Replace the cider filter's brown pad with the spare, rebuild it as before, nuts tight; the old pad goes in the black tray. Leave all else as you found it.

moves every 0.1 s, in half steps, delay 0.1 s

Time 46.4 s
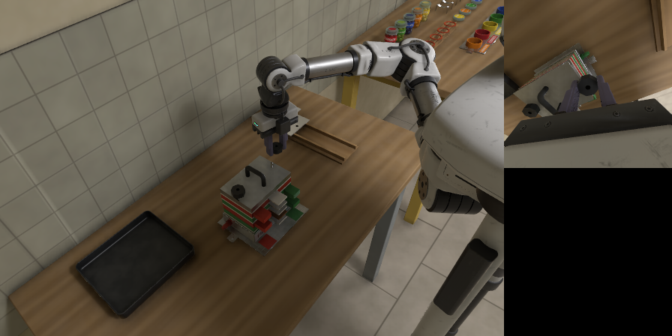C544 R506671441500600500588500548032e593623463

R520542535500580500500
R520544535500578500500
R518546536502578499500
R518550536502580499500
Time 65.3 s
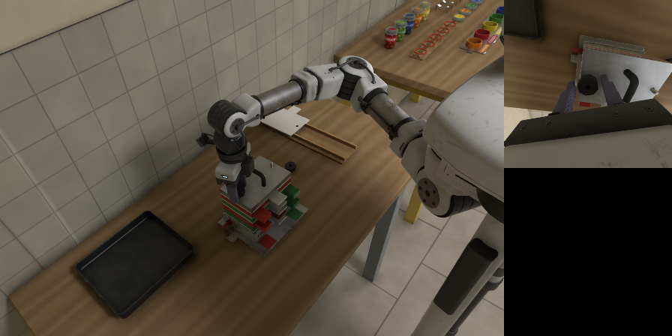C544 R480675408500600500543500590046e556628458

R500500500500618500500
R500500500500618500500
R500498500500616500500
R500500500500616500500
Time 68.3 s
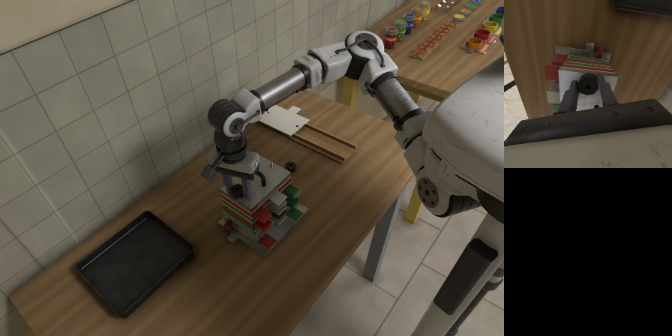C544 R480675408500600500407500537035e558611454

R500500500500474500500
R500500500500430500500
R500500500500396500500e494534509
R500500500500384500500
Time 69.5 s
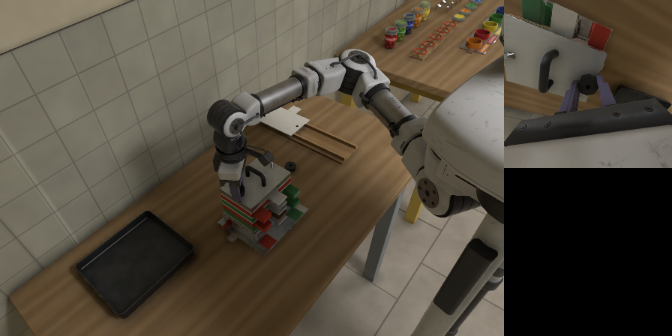C544 R480675408500600500485500401032e556625457

R503502501499382498500
R501502502499382498500
R501502502499382498500
R501502502499384498500
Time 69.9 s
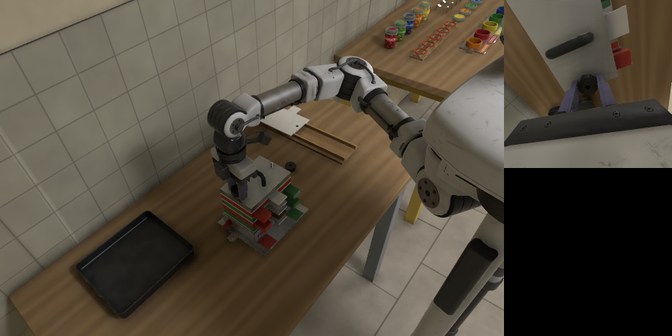C544 R480675408500600500572501431032e555629458

R501502502499384498500e503494501
R501502502499382498500
R501502502499382498500
R501502502499382498500
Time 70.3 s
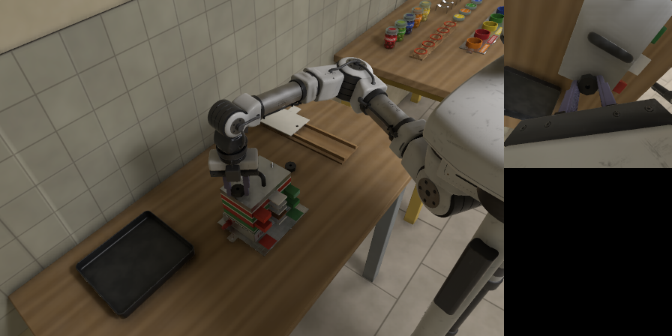C544 R480675408499600500600501508032e555629458

R501502502499384498500e499494498
R501502502499384498500e504482500
R501502502499382498500
R500502500499382498500
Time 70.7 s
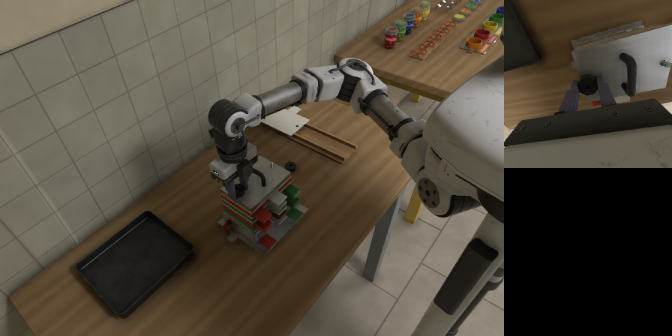C544 R480675408499600500568501573032e556629458

R500502500499382498500
R500502500500382500500
R500502500500408500500
R500502500500454500500
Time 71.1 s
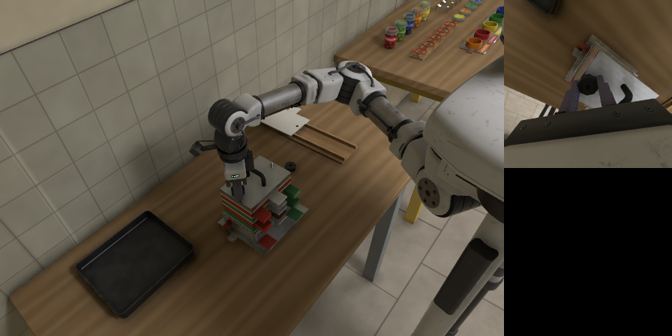C544 R480675408499600500479500598032e555632458

hold
hold
R500502500502500499514
hold
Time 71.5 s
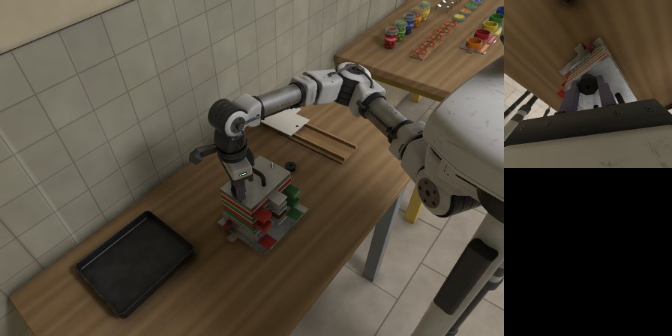C544 R480675408500600500460500592032e555633458

R500502500500500500500
hold
hold
hold
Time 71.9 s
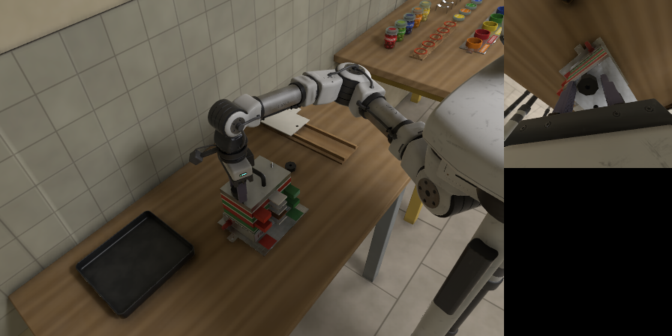C544 R480675408500600500460500592046e555633458

R500500500500508500500
R500500500500548500500
R500500500500590500500
R500500500500614500500
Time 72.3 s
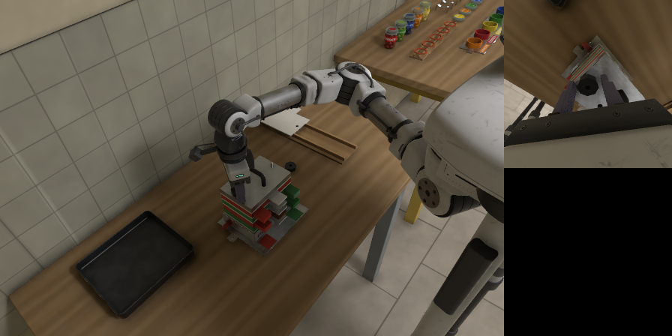C544 R480675408500600500481500598046e555632458

R500500500500618500500
R500500500499618498500
R500500500499618498500
R500500500500620500500
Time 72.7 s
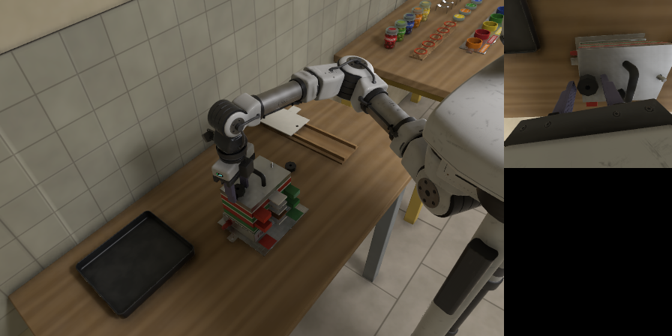C544 R480675408500600500561500579046e556628458

R500500500502620499500
R500500500502618499500
R499500498500618500500
R500500500500618500500e506482499
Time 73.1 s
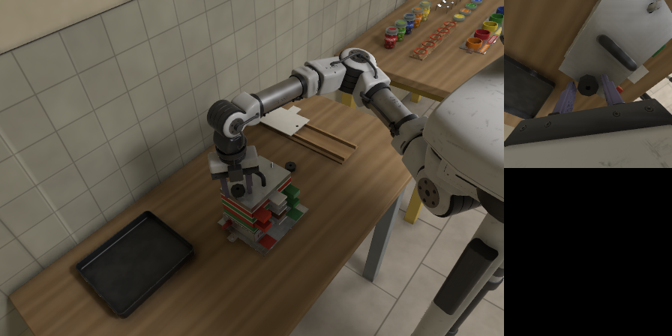C544 R480675408500600500600500505046e556623457

R500500500500618500500
R500498500500618500500
R500498500500620500500
R500500500502620499500
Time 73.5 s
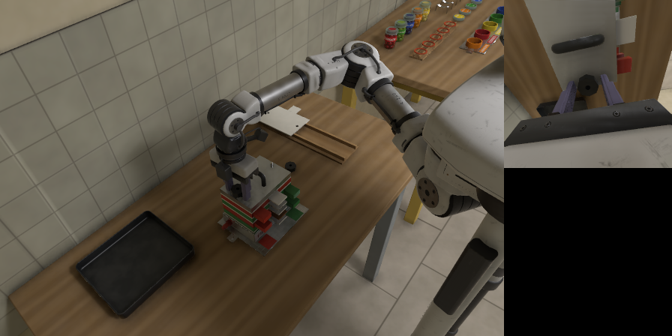C544 R480675408500600500570500428046e557618456

R500500500502618499500
R500500500500618500500
R500500500501618502500e502496499
R500500500500618500500e501504502
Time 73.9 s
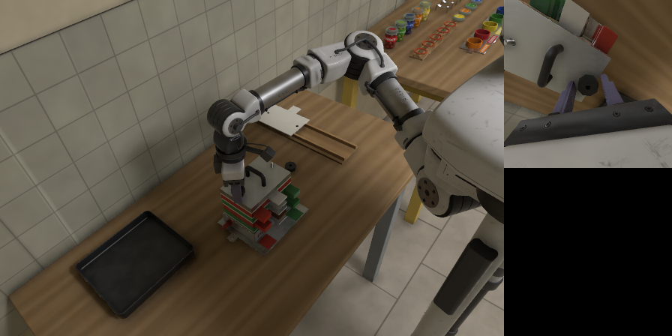C544 R480675408500600500502500400046e558611454

R500500500500618500500e500500500
R500500500500620500500e498504501
R500500500502612499500
R500500500500572500500
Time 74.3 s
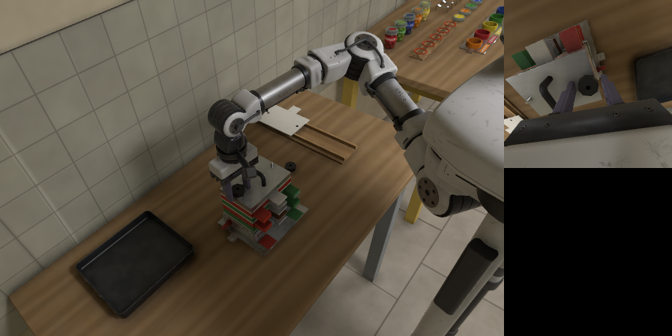C544 R480675408500600500426500433046e558612455

R500500500500528500500
hold
hold
R498500501500498500476
hold
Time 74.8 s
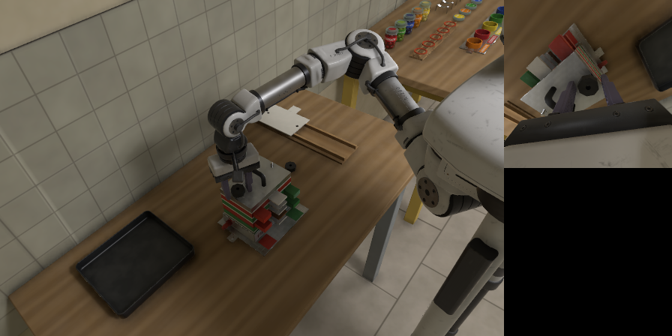C544 R480675408500600500408500460046e558610454

R500500500500500500500
hold
hold
hold
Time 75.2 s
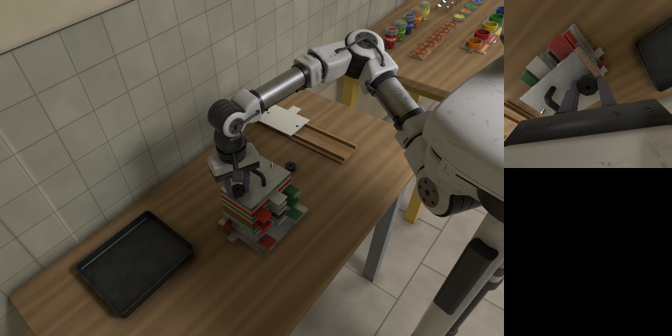C544 R480675408500600500408500460032e558610454

R500500500500492500500
R500500500500452500500
R500500500500410500500
R500500500500386500500e495538510
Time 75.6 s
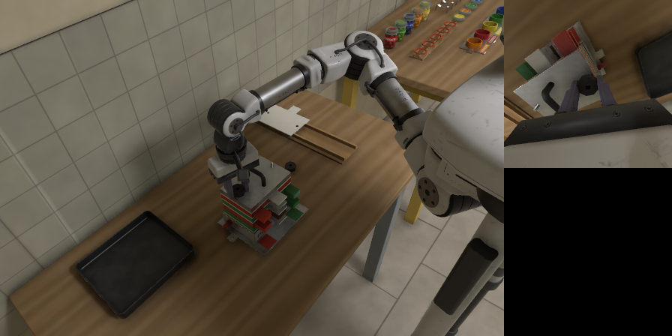C544 R480675408500600500420500440032e558611455

R502500499500382500500
R502500499500382500500
R502500499500382500500
R500500500500380500500
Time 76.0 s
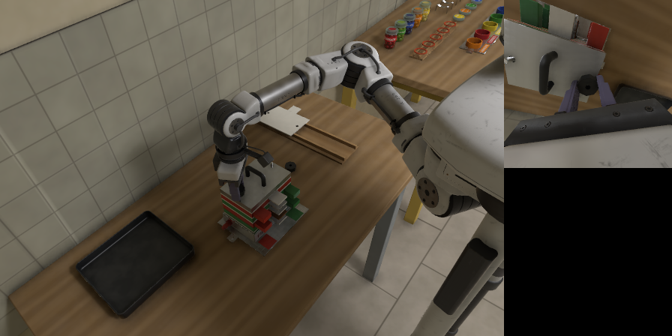C544 R480675408500600500491500400032e557618456

R500500500500380500500
R501500502498380501500
R501500502498382501500
R501500502500382500500
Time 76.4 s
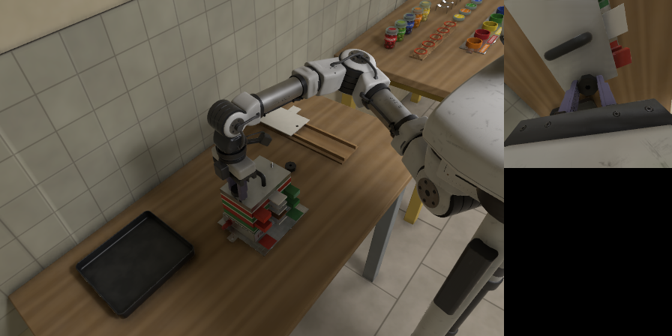C544 R480675408500600500570500429032e556624457

R501502502499382498500e495530503
R501502502499382498500
R501502502499380498500
R501502502499380498500
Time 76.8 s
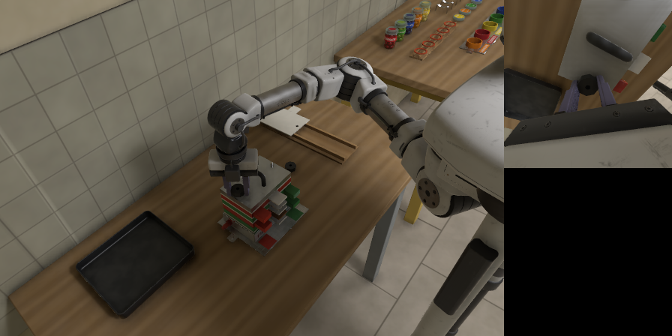C544 R480675408500600500600500495032e555629458

R501502502499382498500e500500500
R501502502499382498500e502488499
R501502502499382498500
R500502500499380498500
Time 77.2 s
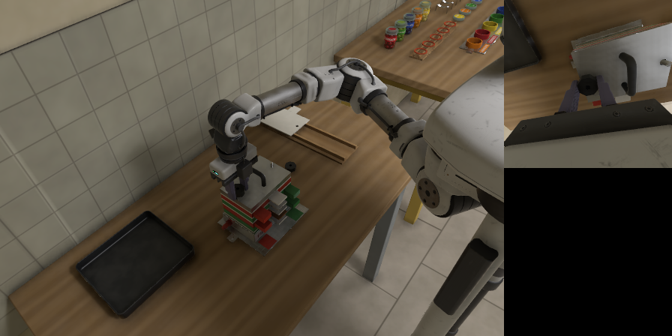C544 R480675408500600500569500572032e555630458

R500502500499380498500
R500502500499382498500
R500502500499390498500
R500502500499428498500
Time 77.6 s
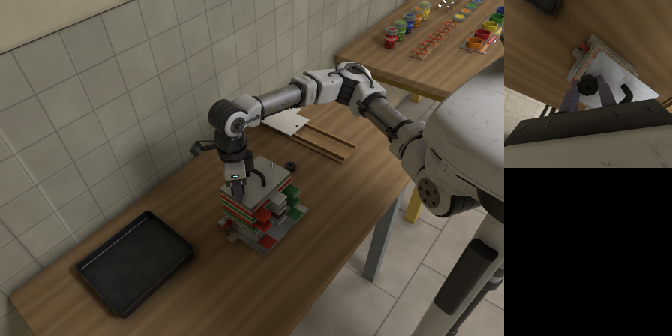C544 R480675408500600500481500598032e555632458

hold
hold
hold
R500502500500500500514
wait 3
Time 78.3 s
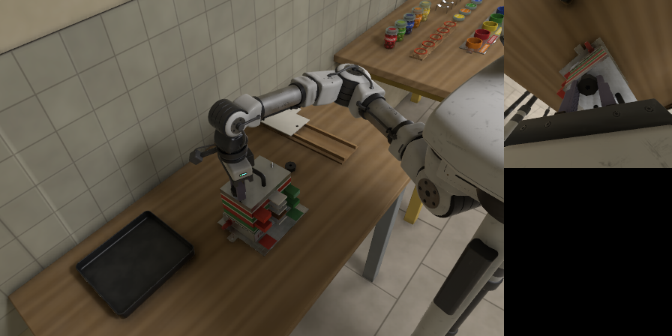C544 R480675408499600500460500592032e555634458

hold
hold
R500500500500524500500
R500500500500570500500
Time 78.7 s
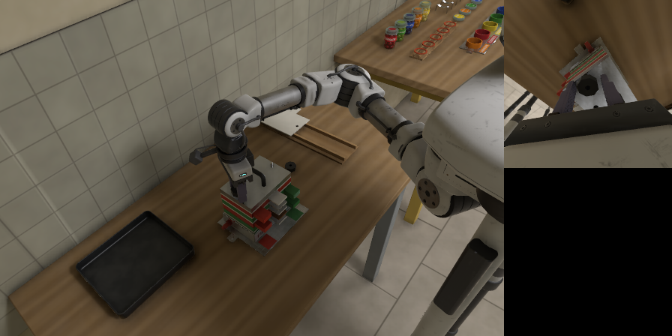C544 R480675408500600500460500592046e555634458

R500500500500606500500
R500500500500618500500
R500498500500618500500
R500500500499618498500
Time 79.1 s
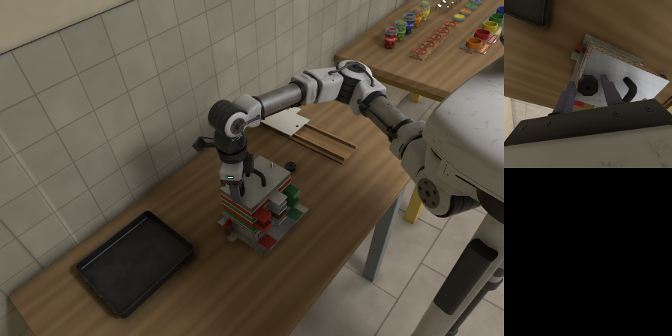C544 R480675408500600500523500597046e555631458

R500500500499618498500
R500500500500620500500
R500500500500620500500
R500500500502618499500
